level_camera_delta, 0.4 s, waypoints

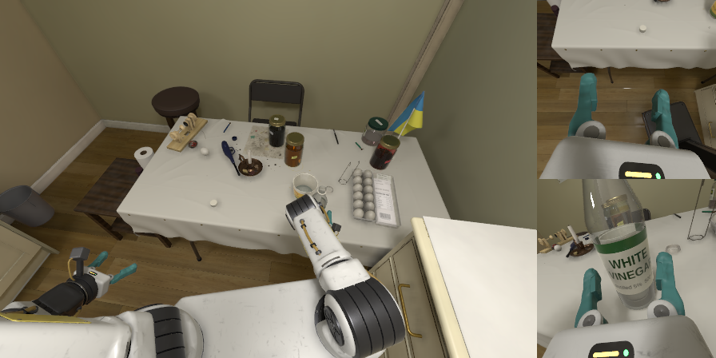R 211 805 474, -13 -4 99, 99 0 13, 72. L -402 600 206, 13 62 78, 93 19 -30, 72. Camera 1630, 0 77 64, 100 0 0

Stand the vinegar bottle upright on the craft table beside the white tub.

R506473454500500500500 L500500500500500500500
